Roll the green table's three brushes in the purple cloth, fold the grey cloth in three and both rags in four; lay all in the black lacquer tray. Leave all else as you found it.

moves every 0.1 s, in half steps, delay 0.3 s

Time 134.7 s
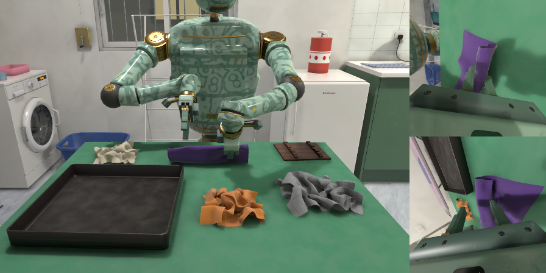C521 R480593504497564423502577564055e409567541 L519610499502584554497554416015e571556517

R527520503
R518520501496500499500
R512520500
R505520493496500501500
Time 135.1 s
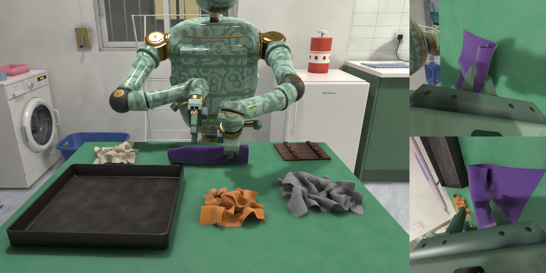C521 R488597504497563422502578563055e417572540 L519610499502584554497554416015e571556517

R502520486494500501500
R500520476492498499500e496480487
R499520470490498500500e495478485
R497518472492500499500e498486490
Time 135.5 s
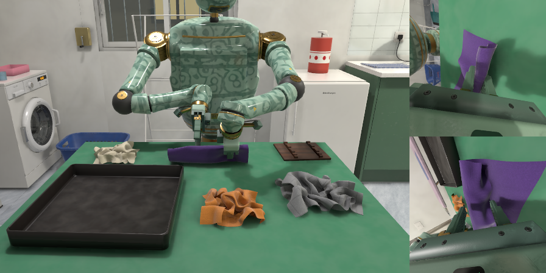C521 R490601503496560420502580560055e420573540 L519610499502584554497554416015e571556517

R499512480494500499500
R500506490
hold
hold
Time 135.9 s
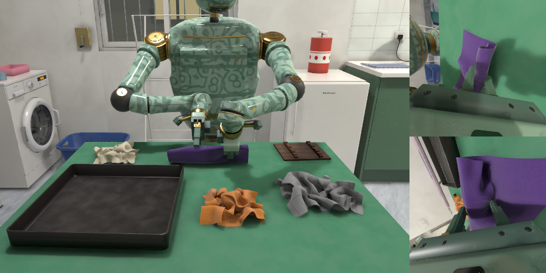C521 R490606497497555417502583555055e420570537 L519610499503584554497554416015e571556517

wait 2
R498500500500500500490
R500500500500500500490
R500498500500500500494
R500498502
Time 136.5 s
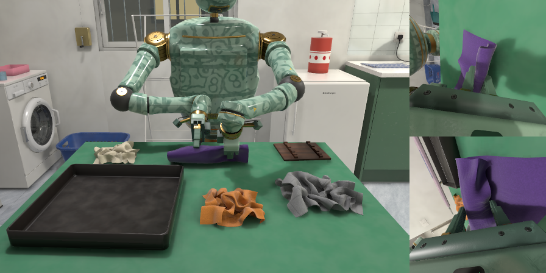C521 R490606496497554416502584554055e419569537 L519610499503584554497554416015e571556517

hold
hold
R500500502500500502490
R500500502500500502490
R500500502500500500490
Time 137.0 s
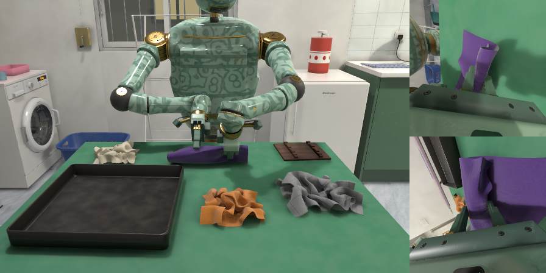C521 R490606496497554416502584554044e419569537 L519610499503584554496554416015e571556517

R500500502500498500490
R500500502500498500490
hold
R500498500500500502500
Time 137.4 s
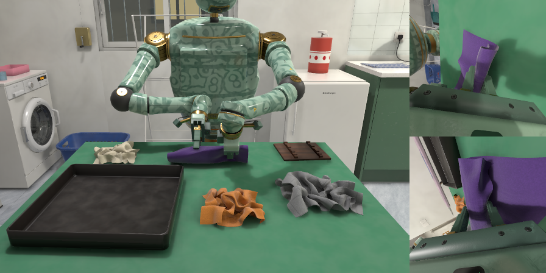C521 R490606496497554416502584554040e420570537 L519610499502584554496555416015e571557517

hold
hold
R500500502
hold
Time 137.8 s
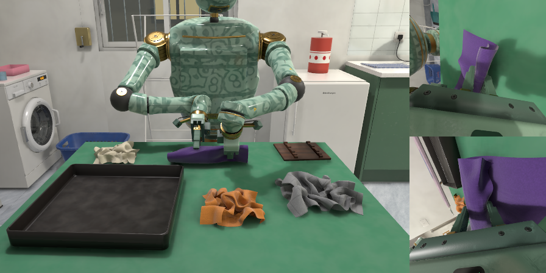C521 R490606496497554416502584554040e419570537 L519610499502584554497554416015e571557517

hold
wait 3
R501498506 L498496502
R501498508 L499496506
R502498512 L500496510
